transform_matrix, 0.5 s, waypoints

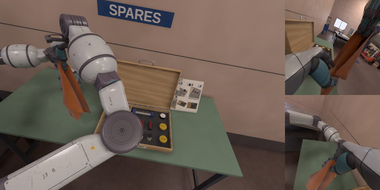R 627 59 518, -8 1 -100, 17 99 0, 0, tips 20 51 154, 30 63 155, 8 61 154. L 651 117 333, -64 -52 -57, -63 78 0, 40, tips 21 -28 153, 30 -88 154, 6 -88 155. Base. Camera 296 -562 928, 67 31 -67, 52 -84 13
right matrix: -0.982 0.167 -0.084 0.627 0.167 0.986 0.012 0.059 0.085 -0.003 -0.996 0.518; gripper: 0.000; thumb: 0.020 0.051 0.154; index: 0.030 0.063 0.155; middle: 0.008 0.061 0.154
left matrix: -0.439 -0.631 -0.640 0.651 -0.361 0.776 -0.518 0.117 0.823 0.003 -0.568 0.333; gripper: 0.040; thumb: 0.021 -0.028 0.153; index: 0.030 -0.088 0.154; middle: 0.006 -0.088 0.155
base: 0.000 0.000 0.000

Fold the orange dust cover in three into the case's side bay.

right matrix: -0.983 0.166 -0.084 0.626 0.165 0.986 0.011 0.060 0.085 -0.003 -0.996 0.518; thumb: 0.027 0.092 0.134; index: 0.028 0.036 0.142; middle: 0.007 0.048 0.148
left matrix: -0.438 -0.632 -0.639 0.628 -0.360 0.775 -0.519 0.102 0.823 0.003 -0.568 0.329; thumb: 0.022 -0.027 0.153
